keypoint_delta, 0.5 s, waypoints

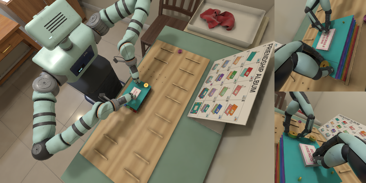R -119 685 240, 26 88 41, 89 -38 25, 0, tips 12 35 103, 19 42 105, 3 41 104. L -95 689 346, -1 100 1, -41 -1 91, 21, tips 22 -23 104, 16 -59 105, 3 -56 106. Base. Camera 1551, -12 93 36, 99 13 0

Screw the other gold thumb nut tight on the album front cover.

R501503500499499499499499499t500502499i499497499m500499500 L510486493467500486537499509t491509500i502493500m501491499 B500500500
